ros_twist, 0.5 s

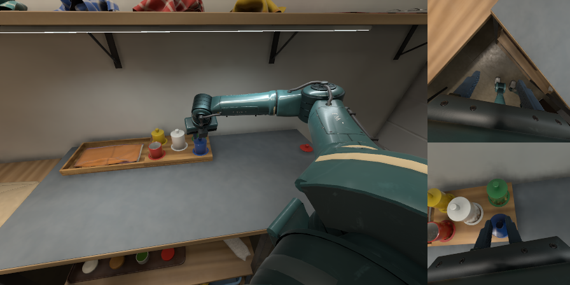R 560 -399 106, 48 -26 -84, -46 -89 2, 28. L 417 239 139, 14 0 -99, 0 -100 0, 80. Base. Head -42 36. Camera 95 -59 485, 60 -54 -59, -67 -74 0

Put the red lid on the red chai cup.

right_twist: {linear: {x: -0.096, y: -0.127, z: 0.031}, angular: {x: 0.01, y: 0.01, z: -0.16}}
right_gripper: {position: 0.031}
left_twist: {linear: {x: 0.000, y: 0.000, z: 0.000}, angular: {x: 0.00, y: 0.00, z: 0.00}}
left_gripper: {position: 0.080}
cmd_vel: {linear: {x: 0.000, y: 0.000}, angular: {z: 0.000}}
head: {pan: 0.00, tilt: 0.00}
